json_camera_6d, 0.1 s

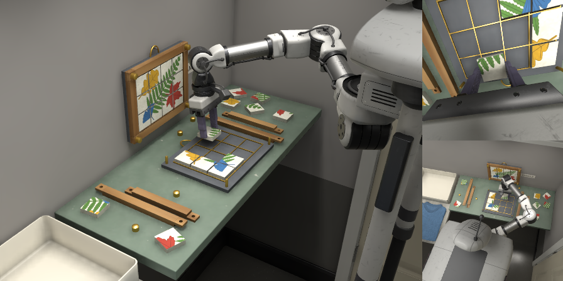R -7 -33 1506, 11 88 45, -51 44 -74, 53. Base. Camera 827, 2 -85 -53
{"arm": {"position": [-0.007, -0.033, 1.506], "rotation": [0.856, 0.150, -0.494, -0.506, 0.441, -0.741], "gripper": 0.053}, "base": [0.000, 0.000, 0.000]}

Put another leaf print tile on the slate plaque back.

{"arm": {"position": [-0.011, -0.026, 1.506], "rotation": [0.844, 0.163, -0.511, -0.527, 0.432, -0.732], "gripper": 0.043}, "base": [0.000, 0.000, 0.000]}
